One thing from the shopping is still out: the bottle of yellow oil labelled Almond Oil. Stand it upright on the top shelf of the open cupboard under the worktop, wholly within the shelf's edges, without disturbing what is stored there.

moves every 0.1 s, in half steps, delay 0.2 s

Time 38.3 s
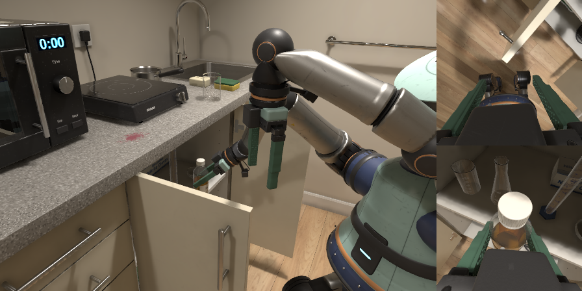C525 R483649487426567511515501599054e538554435 L524576378500600500470500595080e581547349

R501504507500502500500
hold
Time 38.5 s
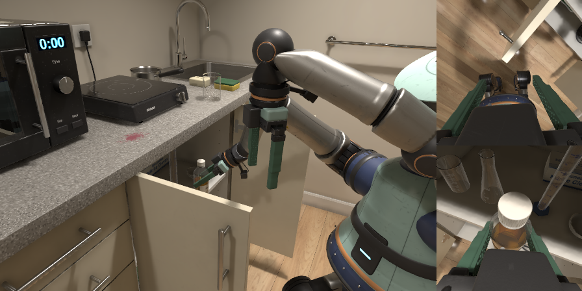C525 R483653492427567514519500598054e535558439 L524576378500600500470500595080e581546348

hold
R477502502
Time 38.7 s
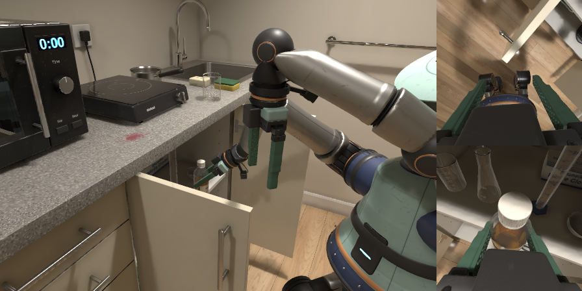C525 R483653493427567515520500598054e535558439 L524576378500600500470500595080e581546349

R453508506500498500500
R440512510500496500500
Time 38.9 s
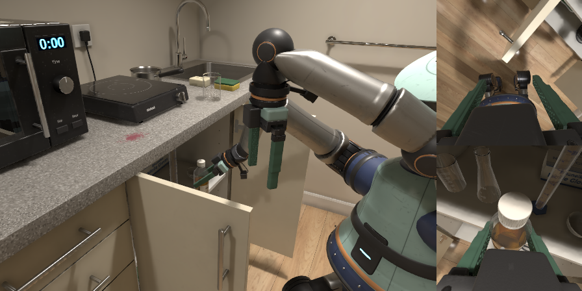C525 R483653493427567515520500598054e535558439 L524576378500600500470500595080e581546349

R435514510501496501500
R433516512501496501500
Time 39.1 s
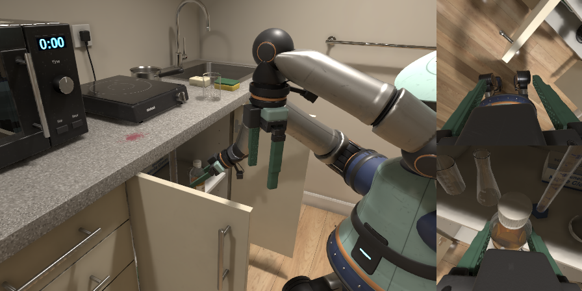C525 R478654494427567514519500598054e534560440 L524576378500600500470500595080e581546349

R438520510
R455518508500498500500e483532511
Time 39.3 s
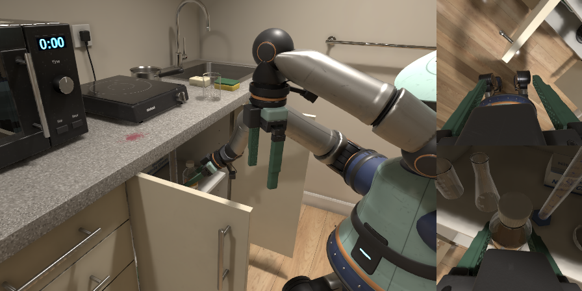C525 R469657495427567513517500599054e531564444 L524576378500600500470500595080e581546348

R470516504e483534497
R482514504e487528496
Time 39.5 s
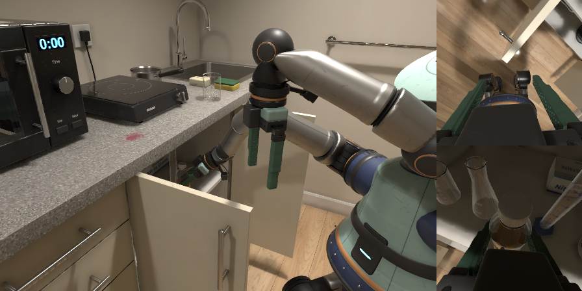C525 R464658497426567512516500599054e530566445 L524576378500600500470500595080e581546348

R489514503
R496516501
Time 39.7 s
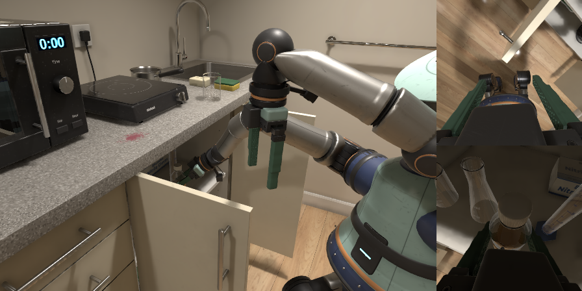C525 R460661497427567512516500599054e527571444 L524576378500600500470500595080e581546348

R499516499
R501512499
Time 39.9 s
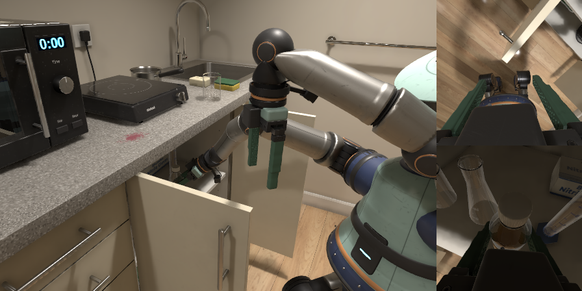C525 R459662497426567512516500599054e527572444 L524576378500600500470500595080e581546348

hold
hold
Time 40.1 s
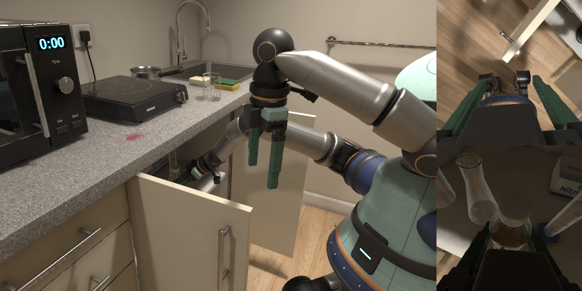C525 R459663497426566512516499599054e526573444 L524576378500600500470500595080e581546349

R500508500499498499526
R499502499
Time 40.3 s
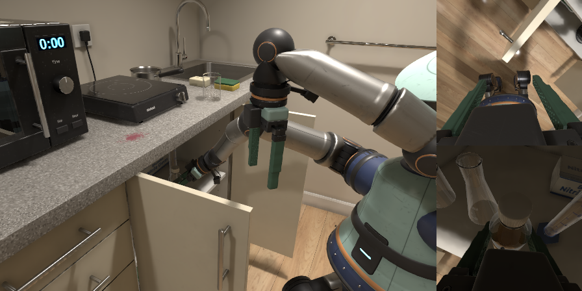C525 R459663497426566512516499599054e526573444 L524576378500600500470500595080e581546348

hold
R504496499
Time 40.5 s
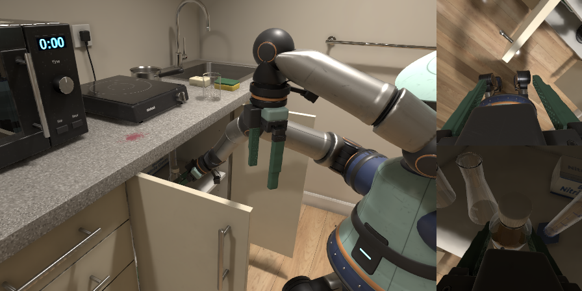C525 R459663497427567511515500599060e526573445 L524576378500600500470500595080e581547348

R520496497
R537492495
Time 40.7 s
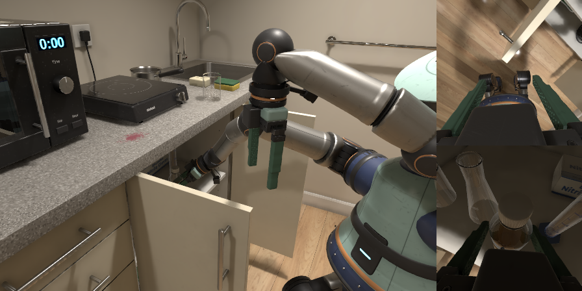C525 R459663497427567511515500599074e527573445 L524576378500600500470500595080e581547349

R557486492
R572482488
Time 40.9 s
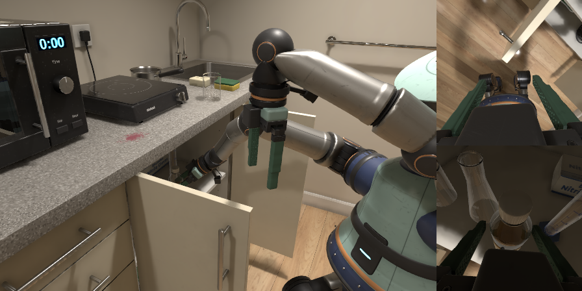C525 R461663497427567511515500599080e527572444 L524576378500600500470500595080e581547349

R582480487
R586476486
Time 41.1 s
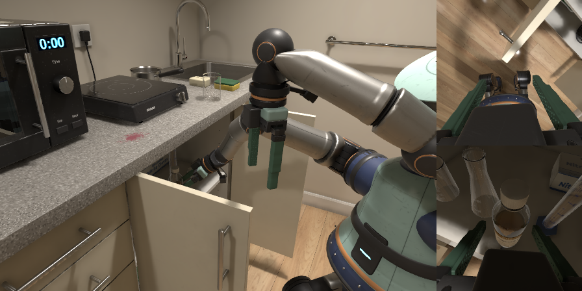C525 R467661496427567511515500599080e528570442 L524576378500600500470500595080e581547349

R585474487
R582474487500500500500
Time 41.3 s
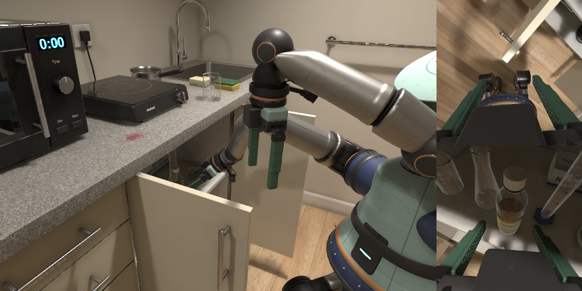C525 R478658494427567511515500599080e531565439 L524576378500600500470500595080e581547349

R565476490
R550482494
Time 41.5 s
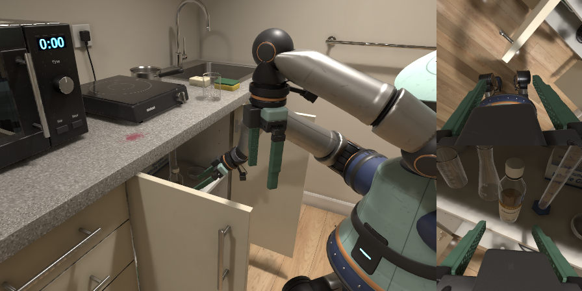C525 R485656493427567512515500599080e532563438 L524576378500600500470500595080e581547349

R528490495
hold
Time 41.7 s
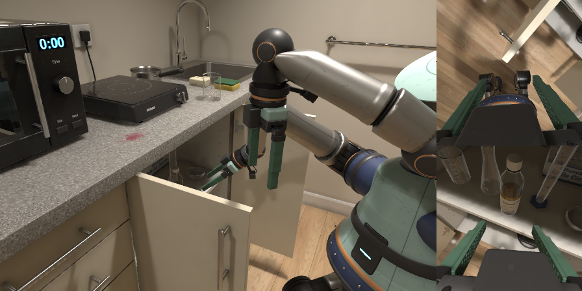C525 R493653492426567512515500599080e534560437 L524576378500600500470500595080e581547349

hold
hold
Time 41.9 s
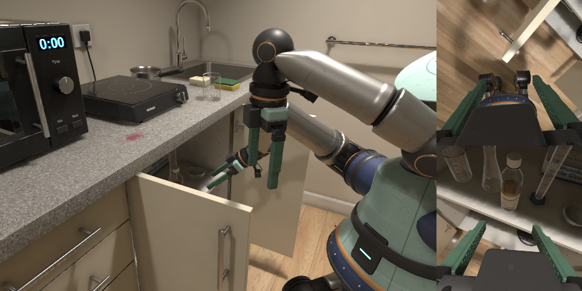C525 R496652491426567512515500599080e535559436 L524576378500600500470500595080e581546349

hold
hold
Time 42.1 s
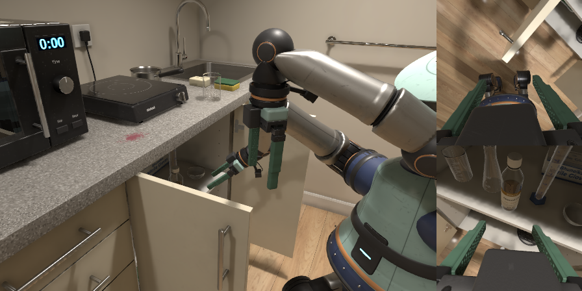C525 R496652491426567511515500599080e535559436 L524576378500600500470500595080e581546349

hold
hold
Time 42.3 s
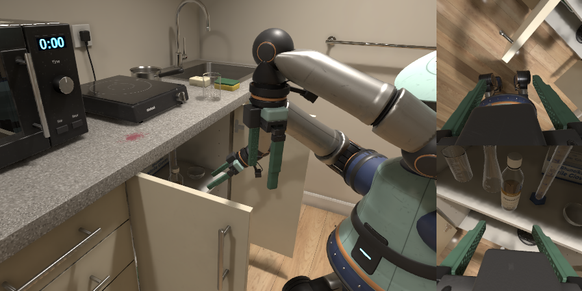C525 R496652491426567511515500599080e535559436 L524576378500600500470500595080e581546349

hold
hold
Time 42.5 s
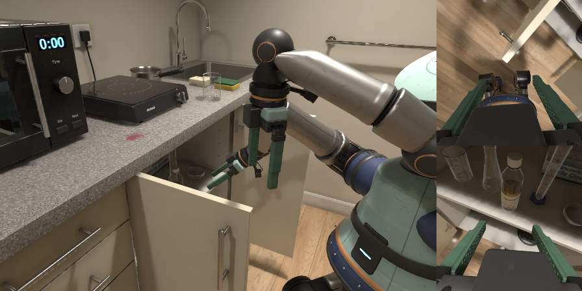C525 R496652491427567511515500599080e535559436 L524576378500600500470500595080e581546349

hold
hold
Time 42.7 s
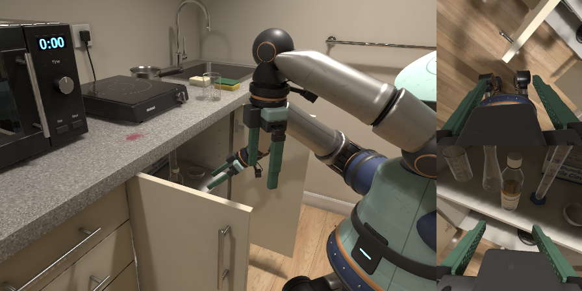C525 R496652491427567511515500599080e535559436 L524576378500600500470500595080e581546349

done
